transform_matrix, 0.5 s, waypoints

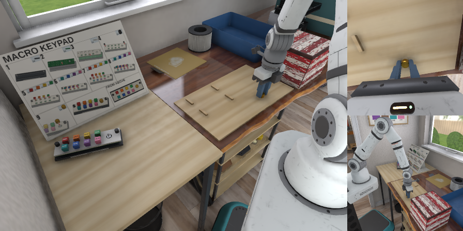R 247 -390 26, 1 -1 -100, -50 -87 0, 21. Base. Camera 202 366 577, 37 -61 -70, -87 -49 -4
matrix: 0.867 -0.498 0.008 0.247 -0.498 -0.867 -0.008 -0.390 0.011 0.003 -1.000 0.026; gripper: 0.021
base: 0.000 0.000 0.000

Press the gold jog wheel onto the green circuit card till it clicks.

matrix: 0.884 -0.467 0.004 0.255 -0.467 -0.884 -0.015 -0.382 0.010 0.011 -1.000 0.054; gripper: 0.000
